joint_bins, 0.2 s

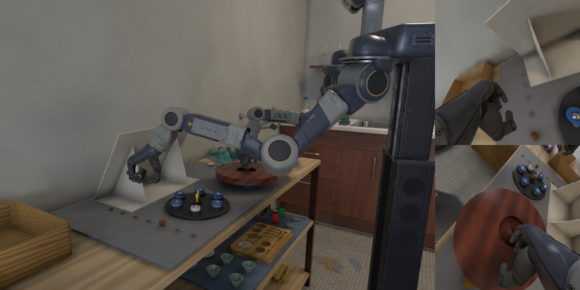R joints 67 51 -87 96 63 -82 -38, 421 -245 72, -15 -29 -95, 42 85 -32, 30, tips 16 16 107, 16 78 107, 6 43 74, -10 40 66, -22 39 59. L joints 27 55 -38 56 27 -67 6, 687 283 139, -2 0 -100, -100 -2 2, 9, tips 18 -30 106, 18 -64 108, 6 -43 74, -10 -41 66, -22 -39 59. Torso joints 650. Base. Camera 269 1132 455, 22 -96 -20, -97 -22 1

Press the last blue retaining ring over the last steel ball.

134 130 124 126 131 132 122 79 128 128 128 128 128 128 128 128 128 128 128 128 128 128 128 128 128 128 129 128 127 128 24 128 128 128 128 128 128 128 128 128 128 128 128 128 128 128 127 128 128 128
